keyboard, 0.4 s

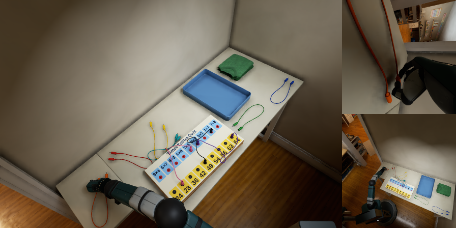R -455 1078 418, -13 74 66, -98 0 -20, 1, tips 17 35 106, 20 59 107, 6 44 69. Base. Camera 1098, -6 79 61, 100 8 0

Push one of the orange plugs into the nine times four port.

> r12 w1 x1 thumb -1 -6 4 index -1 5 3 middle 0 0 -4
